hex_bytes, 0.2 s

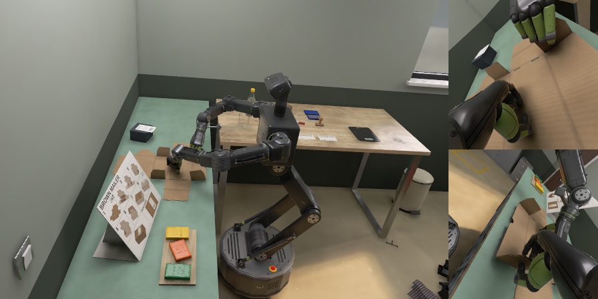R -62 1089 1796, -11 99 0, -13 -2 -99, 9, tips 17 27 107, 18 60 108, 6 43 74, -10 40 66, -21 39 59. L -173 1133 1662, -1 100 0, 33 1 -94, 12, tips 17 -28 105, 18 -65 106, 7 -44 74, -10 -40 66, -21 -40 60. Base. Camera 1130, 5 50 86, 100 -9 0

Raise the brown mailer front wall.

800800800800800800EBE8008008007FD7D2801800800800800800800800800800800800800800800800DD68008008007FF7F4809800800800800800800800800800800800800
